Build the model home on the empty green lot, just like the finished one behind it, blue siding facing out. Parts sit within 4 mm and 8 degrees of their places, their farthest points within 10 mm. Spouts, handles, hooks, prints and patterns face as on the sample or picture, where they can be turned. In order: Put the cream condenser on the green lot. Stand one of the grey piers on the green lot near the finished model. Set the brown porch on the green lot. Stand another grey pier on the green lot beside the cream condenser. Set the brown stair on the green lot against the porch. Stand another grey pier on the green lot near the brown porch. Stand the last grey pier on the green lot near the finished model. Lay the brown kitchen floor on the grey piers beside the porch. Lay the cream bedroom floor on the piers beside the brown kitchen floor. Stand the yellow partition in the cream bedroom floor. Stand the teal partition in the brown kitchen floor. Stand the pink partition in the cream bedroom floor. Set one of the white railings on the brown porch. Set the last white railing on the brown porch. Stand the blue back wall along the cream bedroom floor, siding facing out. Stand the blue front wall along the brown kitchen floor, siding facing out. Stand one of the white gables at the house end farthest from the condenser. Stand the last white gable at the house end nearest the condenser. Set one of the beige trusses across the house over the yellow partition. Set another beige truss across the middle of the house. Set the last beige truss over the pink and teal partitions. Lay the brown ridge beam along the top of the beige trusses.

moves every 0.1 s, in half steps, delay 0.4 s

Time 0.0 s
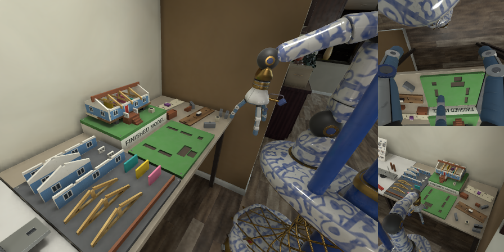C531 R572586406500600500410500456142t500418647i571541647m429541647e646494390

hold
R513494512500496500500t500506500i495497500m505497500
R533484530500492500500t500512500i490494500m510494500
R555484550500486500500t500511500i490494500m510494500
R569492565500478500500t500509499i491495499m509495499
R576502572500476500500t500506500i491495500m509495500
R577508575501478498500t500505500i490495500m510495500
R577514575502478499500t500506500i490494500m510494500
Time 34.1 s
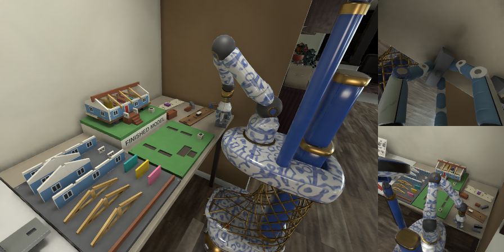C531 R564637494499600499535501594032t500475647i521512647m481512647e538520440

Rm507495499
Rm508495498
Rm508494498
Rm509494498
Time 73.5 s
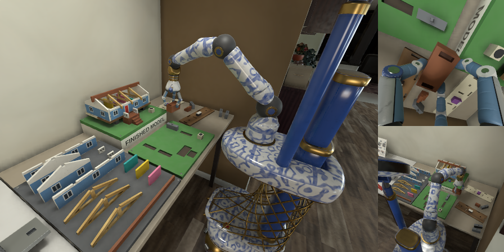C531 R483610492496600495418500558055t500463647i530518646m470518647e540519443

R528520398
R527522400500496500500
R527524400500496500500
R527524400498494499500
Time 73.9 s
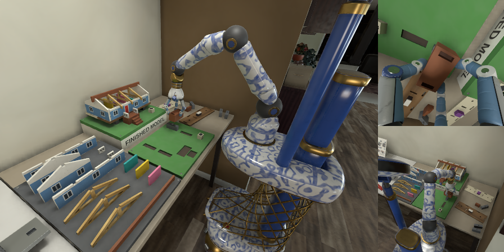C531 R489614470496600495417500555055t500463647i530517646m470517647e547511431

R525526399498494499500
R524530403498494499500i495493498m506492498
R525532407
R520530427
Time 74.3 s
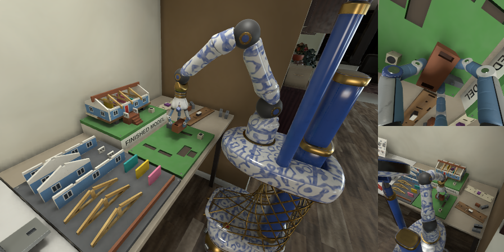C531 R495619448496600495415500552055t500463647i530517646m470517647e554506423

R515528446500498500500
R508518471
Re496504491
hold
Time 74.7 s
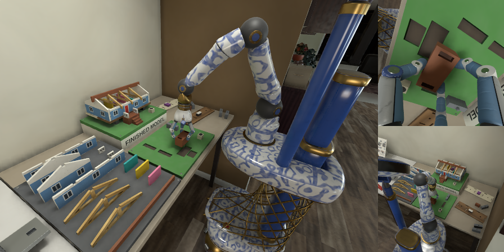C531 R500625427497600494413500549055t500463647i530517646m470517647e558505416

hold
hold
R499502502499500498500
R498504499499500496500
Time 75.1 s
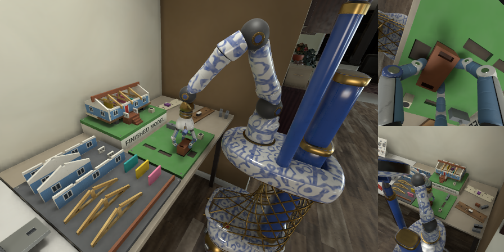C531 R502630420497600494413500548055t500463647i530517646m470517647e557506412

R498506499
R500508500
R500510500m505492497
R500510500
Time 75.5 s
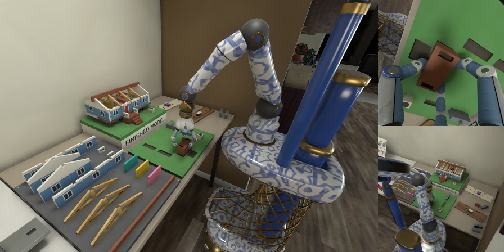C531 R502630420498600494413501549055t500463647i530517646m470517647e557506412

R500510500
R502508501
R500506500
hold
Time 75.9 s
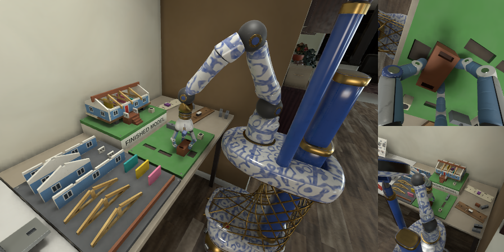C531 R502632420499600494413502548055t500463647i530517646m470517647e555508412

hold
Rt500507498i497495499m504495499
R500500500t500502500i499499500m501499500
Rt500499500i501500500m499500500
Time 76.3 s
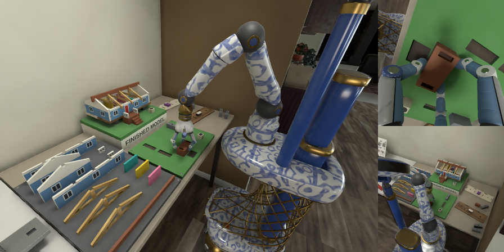C531 R502633420499600494413502549055t500463647i530517646m470517646e553508412

Rt500499500i501501500m499501500
Rt500498500i502501500m498501500
R500500500t500498500i503501500m498501500
R500496500t500494500i507504500m494503500
R500486500t500493499i508505500m492504500
R500458500t500495499
R502436509500504500500m496503500
R506440545500520500500
R510458586501540498500
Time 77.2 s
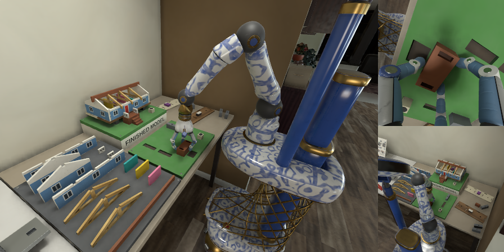C531 R502633420499600494413502548066t500457647i535520646m465520646e554508412

R513476611499556498500
R513488618499562498500
R515494620501564498500e484506522
R515496618501562498500e476512520
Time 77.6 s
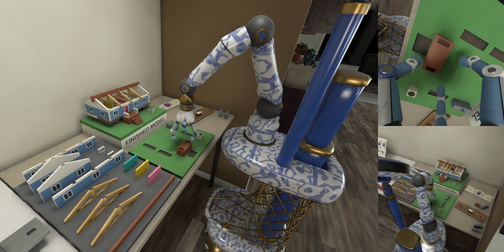C531 R503622426498600494418502557076t500453646i539523646m460523646e561504414

R515498620501562498500
R515500620501558498500
R513500620501554498500
R513502618501554498500
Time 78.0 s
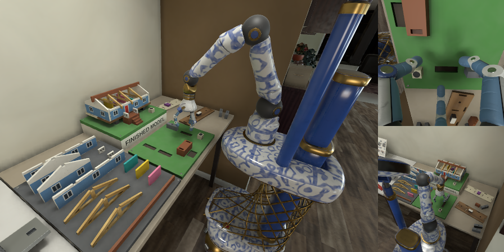C531 R505619451497600494451504587076t500453646i539523646m460523646e560503421

R513502618502552499500
R513504618502552499500
R515504620501552498500
R515506620501552498500
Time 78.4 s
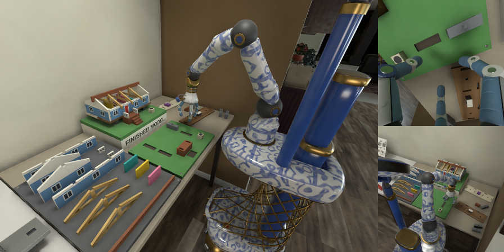C531 R508619476496600494491505599076t500453646i539523646m460523646e553507428

R515506620502554499500e461552560
R513506618502554499500
R513508618503556497500
R513510618501558496500
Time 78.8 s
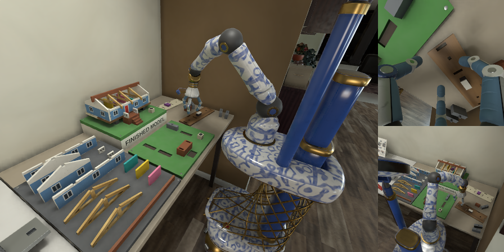C531 R511620502496600496530505595076t500453646i539523646m460523646e544514439

R513510618501560498500
R512512617502560499500
R512514615502558499500
R512518609502550499500
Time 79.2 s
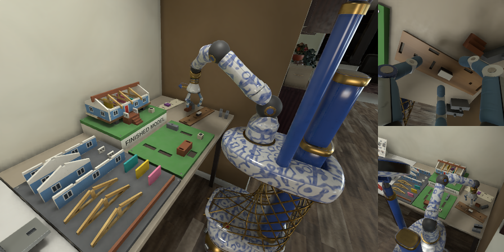C531 R514621527497600498566504575076t500453646i539523646m460523646e537526454

R510520592502538499500
R507520566502524499500
R501512535
R499504512
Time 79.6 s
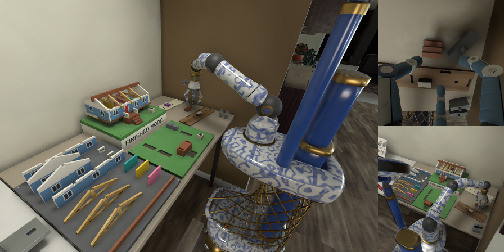C531 R517624552499600498591502541076t500453646i539523646m460523646e537542473

hold
R500498500501500502500
hold
hold
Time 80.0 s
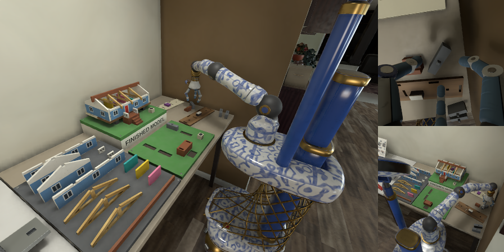C531 R518628564500600498596500527076t500453646i539523646m460523646e542555487

R498512499t500503500i498498500m502499500
R496526501t500508500i493496500m507496500
R496536501t500512500i490494500m510494500
R498536499t500512500i490494500m510494500
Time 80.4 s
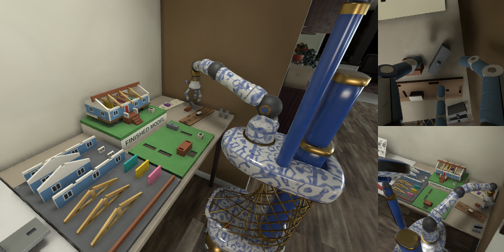C531 R518627564499600499596501527076t500453646i539523646m460523646e542554487

R501532498t500501500i499499500m501499500
R500522500t500504499i494497499m506497499
R500512500t500502500i498499500m502499500
Rt500504500i496498500m504498500
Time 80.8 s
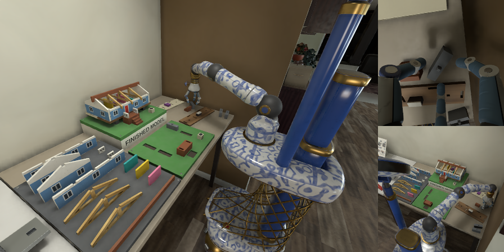C531 R518633564499600499596501527060t500462646i533519646m467519646e542557488

Rt500503501
Rt500502500i497498500m503498500
Rt500501500i499499500m501499500
Rt500506500i494497500m506497500
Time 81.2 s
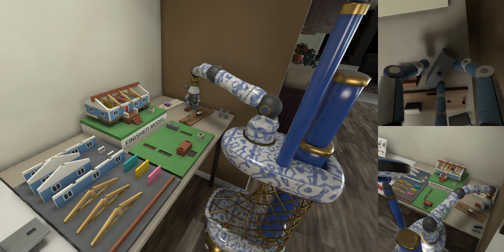C531 R518637564499600499596501527049t500467646i528516646m472516646e541559488

Rt500511500i490494500m510494500
Rt500511500
Rt500508500m507496500
Rt500507496i491495495m509495495
Rt500515492i481489488m519489488
Rt500521488i474484482m525484482
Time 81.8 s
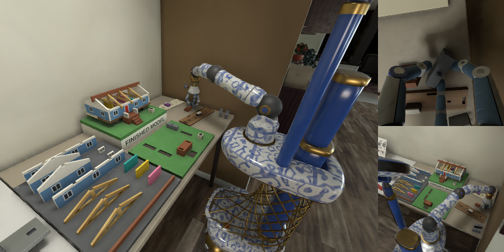C531 R518637564499600499596501527035t500474646i522513646m478513646e541559488

Ri478484485m520486486
Rt500522489i481485486m520485486
Ri485485488m515486489
Ri487485489m513485490
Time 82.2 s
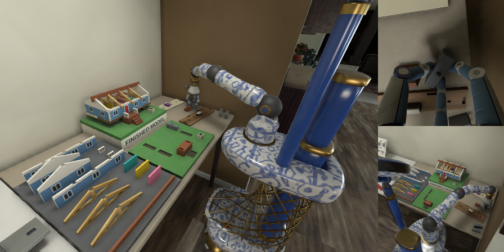C531 R518637564499600499596501527025t500478646i516511645m484511645e541559488

Rm511485491
R501496498e493502494
R505480489500498500500i488484490m510484491
R508464471500494500500
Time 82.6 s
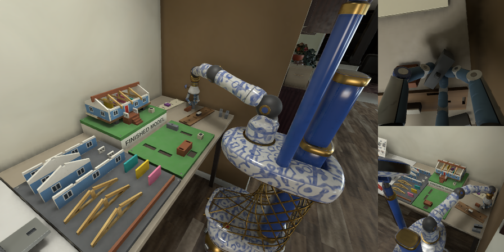C531 R518637564499600499596501527015t500479646i507511642m493510641e541559488

R517454447500488500500
R523456423498482499500i489483489m510483490
R528462406498478499500
R526470397496476501500
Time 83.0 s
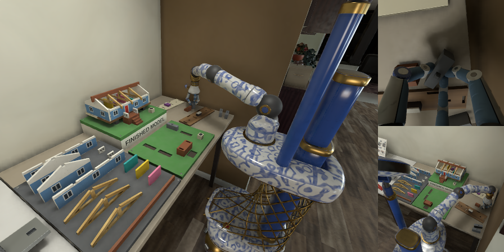C531 R518636563499600499596501527015t500479646i507511642m493510642e540558486

R521476394496474501500
R515482392496474499500i490482489m509483490
R509486392496476499500e508442419
R503490391496476499500e513450421
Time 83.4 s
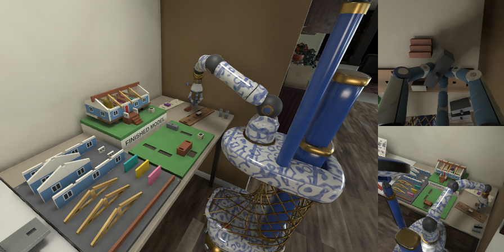C531 R522627548498600499592502539015t500478646i507510642m493510642e536541472

R497492391496478501500t500523488i490482490m508483491e519452424
R490494392498478501500
R483498394498476501500
R477500394496476501500
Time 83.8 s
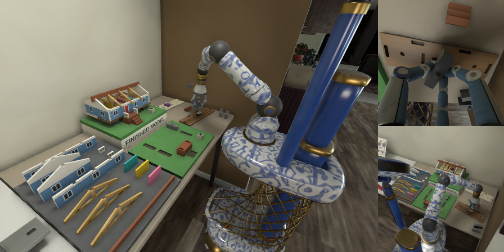C531 R526623526497600497584504555015t500478646i507510642m493510642e537526455

R473502395496476501500i492482490m507482491
R468506398498476501500
R461510400498476501500
R458514404497476503500e511494453
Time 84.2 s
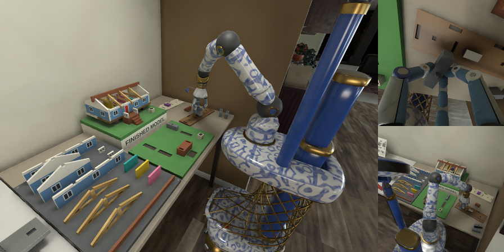C531 R524622503497600496573505568015t500478646i507510642m493510642e542516439

R454518409497478503500i493482491m506482492
R452524416497480503500
R462530436498486501500
R473532455498492501500
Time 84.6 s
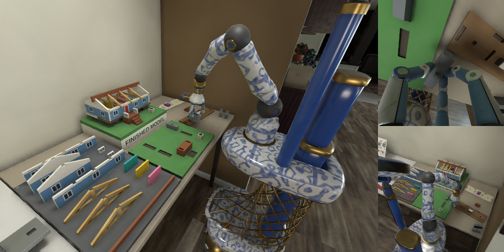C531 R517624481496600494560507580015t500478646i507510642m493509642e548511428

R487520478
Ri494482491m505482492
hold
R500498500
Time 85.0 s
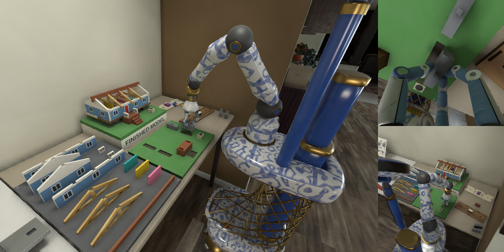C531 R508629463496600492548509587015t500478646i507509642m492509642e547512420

hold
R499500502501496498500t500525487i495481492
R499502504503494497500
R499504504m504482493
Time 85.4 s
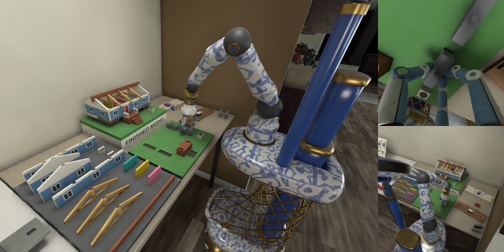C531 R506632460495600491547510588015t500477646i507509642m492509642e546513419

R499504502501500498500
R500504500
R500506500
R500510500
R500510500i496481492m504482493
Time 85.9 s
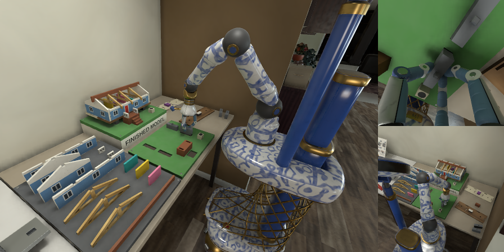C531 R506632461497600492545508589015t500477646i507509643m492509642e545514419

R500510500
R500514500
R500518500
R500520500
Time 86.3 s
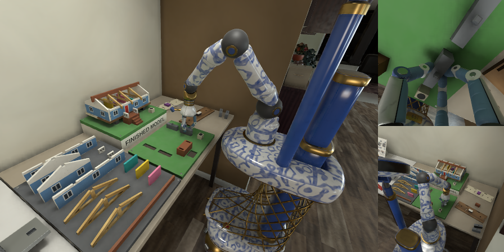C531 R506634461498600492545508589015t500477646i507509643m492509643e543515419

R498522499t500523489i486487488m515488488
R498524499
R498526499
hold
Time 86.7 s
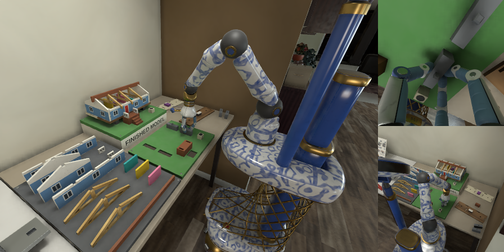C531 R506635461497600492545508589015t500477646i507509642m492508642e543515420

hold
R499510502t500518492i489490492m511490492
R499502502t500507498i496495498m504496498
R501502502t500499500i500499500m499500500
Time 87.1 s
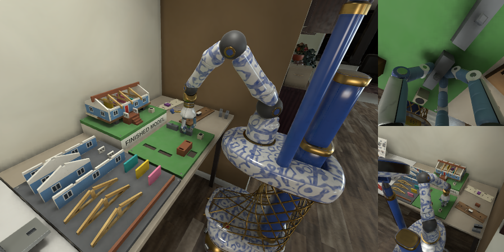C531 R506636460497600492545509589014t500478645i506510641m494510641e542516420

R501502502t500499500i501500500
Rt500499500i501501500m499501500
Rt500499500i502501500m498501500
R500500500t500495500i507503501m494503501
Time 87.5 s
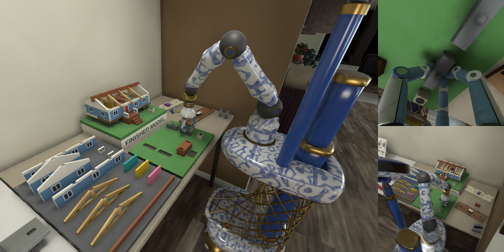C531 R506636460497600491545509589015t500478645i506511641m493510642e542516420

R499492502t500487500i519507503m484506503
R499466504t500481500i524509504m478509504
R500442515500506500500t500482501i524509504m476509504
R499446549501530498500t500490501i516506502m483507502e507492504
R498466584499552498500t500497501i509503501m490504501e478514519
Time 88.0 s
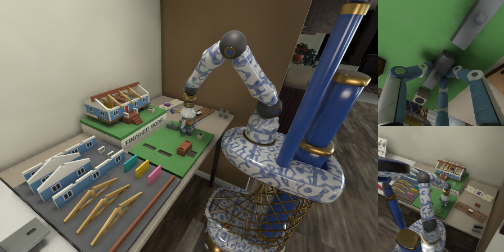C531 R506636461498600492545508589021t500474646i509512642m490512642e542516420

R497480603499564496500t500501500m495502500
R500488608501568496500i502501500
R501492610501568496500
R498496615501566498500i501500500
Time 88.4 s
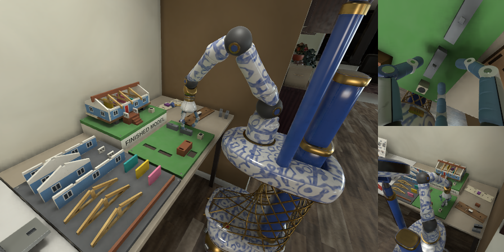C531 R506627465497600492553508585068t500454647i534521646m466521646e546513420

R497498617501564498500i501500500
R499500618503562497500
R499502616503562497500
R497504617503564497500e475564576
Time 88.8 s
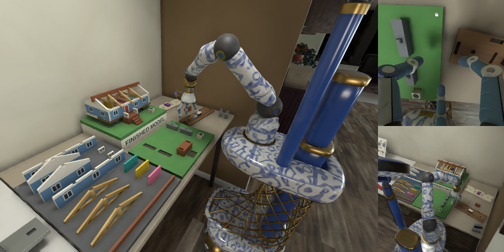C531 R505623488497600493586506550074t500455647i538523647m461523647e537520429

R498508615505564497500e481568578
R498510613505566497500e492568583
R498514607505564497500e502568585
R497518603505560497500
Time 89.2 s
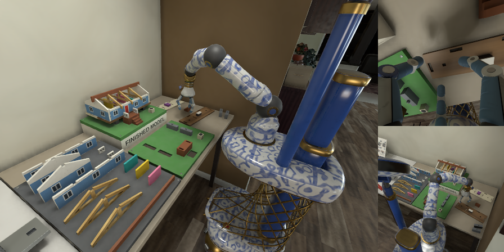C531 R505623513497600495600503505074t500455647i539522647m461523647e530531444

R496524582504546499500
R498526560502530501500
R497516532
hold
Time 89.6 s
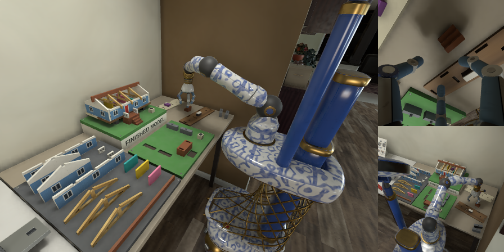C531 R505625537499600498591500459074t500455647i539522647m461523647e528546462

hold
R501500498502500501500
R500500500
R500500500t500503500i498499500m502498500
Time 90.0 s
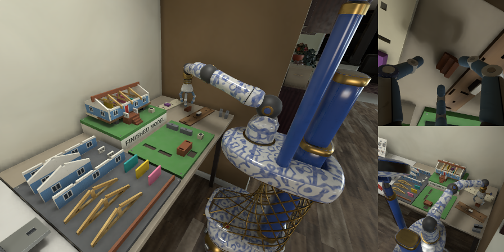C531 R504630550500600498578499438074t500455647i539522647m461523647e531556475

R500510500t500505500i496498500m504497500
R498522499502500501500t500505500
R498530501t500501500i499499500m501500500
R500532500t500506499i492495499m508496499
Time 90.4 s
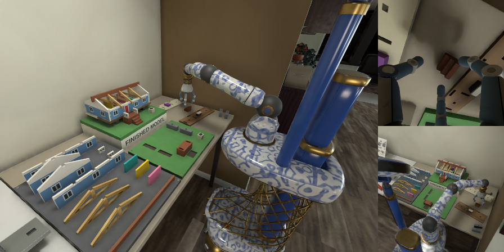C531 R504630550500600499578500438074t500455647i539522647m461523647e531556475

R500528500t500502500i498499500m502499500
R500520500t500506499i494496499m507496499
R500510500t500499500i501501500m499501500
hold
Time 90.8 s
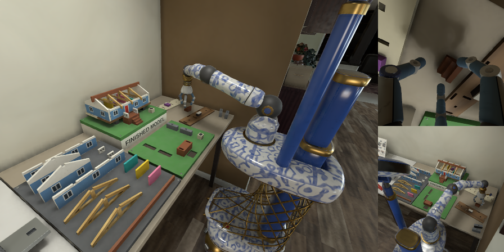C531 R504634550500600500578500438066t500460647i536521647m464520647e531558475

Ri502502501m497502501
hold
Rt500502500i498499500m502499500
Rt500504501i496497500m504497500
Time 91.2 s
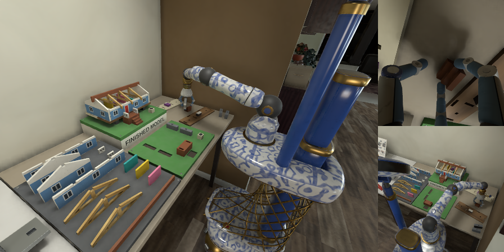C531 R504639550500600500578500438056t500464646i531518646m469518646e530560475

Ri496497500
Rt500504500i496497500m504497500
Rt500501500i499500500m501500500
Rt500504498i495498498m505498498
Rt500507498i490495497m510495497
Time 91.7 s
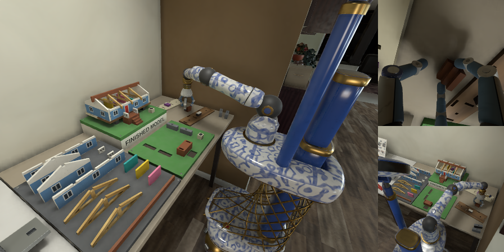C531 R504639550500600500578500438056t500464647i531518647m469518647e530560475

Rt500507498
Ri490496497m510496497
hold
hold
hold
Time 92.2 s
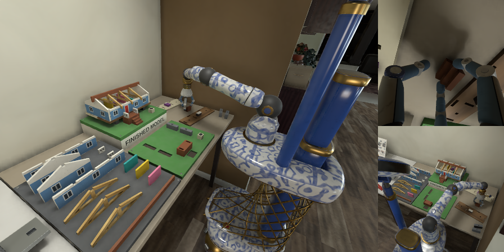C531 R504639550500600500578500438049t500470645i530516646m470516646e530560475

hold
hold
hold
hold
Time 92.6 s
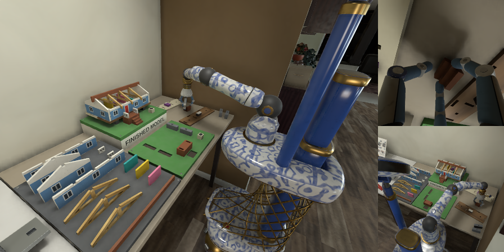C531 R504639550500600500578500438045t500474645i529513646m471513646e530560475

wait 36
R512480487500492500500
R527458470500480500500
R548448445500462500500e487428434
R568454427500444500500
R573460416500434500500
R571466414501428498500
R565472412501426498500
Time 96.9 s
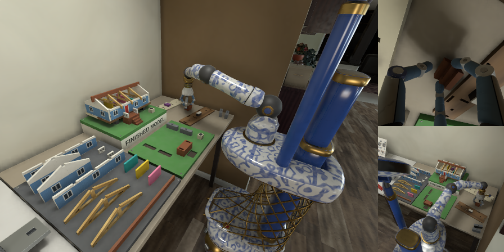C531 R506635548499600501582501443044t500474645i529513646m471513646e529554471

R561474407501426498500
R555474403501426498500e548420432
R550476400501426498500
R545478396501426498500
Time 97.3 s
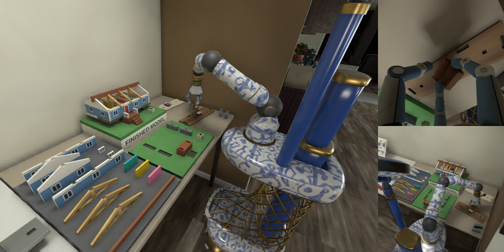C531 R521626531498600501599503485044t500474645i529513646m471513646e531535455

R540480393501426498500
R531480388501426498500
R523482384501426498500
R515484384501426498500
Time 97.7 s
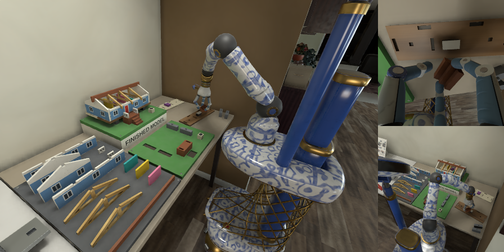C531 R532621511496600502593502538044t500474645i529513646m471513646e541517440

R508486386501428498500
R502488409501442498500
R498492431501456498500
R495494443501462498500e588486564
